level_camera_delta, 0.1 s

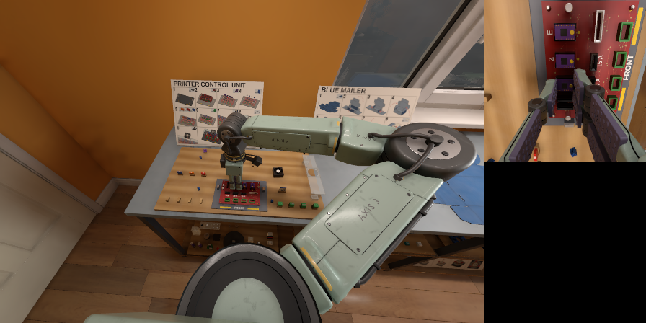R -22 514 356, 0 100 0, -7 0 -100, 20. Base. Head 4 48. Camera 569, 0 74 67, 100 0 0

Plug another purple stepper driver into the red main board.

R500499500500500500480 B500500500
